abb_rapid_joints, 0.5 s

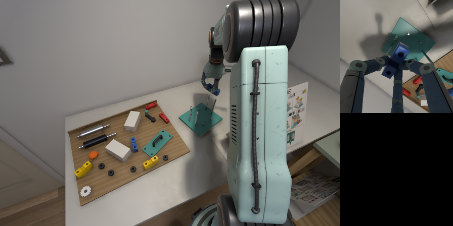R joints 43 30 85 2 56 -136, 399 -393 200, -1 -7 -100, -4 100 -7, 13, tips 0 -23 146, 7 8 143, -7 8 143. Torso joints 273. Base. Head -39 48. Camera 34 160 722, 52 -42 -74, -63 -78 0
MoveAbsJ [42.8,30.3,85.0,2.5,56.2,-135.8], vmax, fine, tool0;
g_MoveTo 13.3;
Set_thumb [0.0,-22.7,146.4];
Set_index [6.9,8.2,143.0];
Set_middle [-6.7,8.2,143.1];
Set_torso [273.3];
Set_base [0.0,0.0,0.0];
Set_head [-39.0,48.0];

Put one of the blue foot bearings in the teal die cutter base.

MoveAbsJ [43.4,31.1,83.4,2.3,56.5,-135.1], vmax, fine, tool0;
g_MoveTo 0.0;
Set_thumb [0.0,-8.2,140.4];
Set_index [0.2,0.2,137.8];
Set_middle [0.8,-0.8,137.2];
Set_base [-0.2,0.0,0.0];
Set_head [-38.8,48.0];
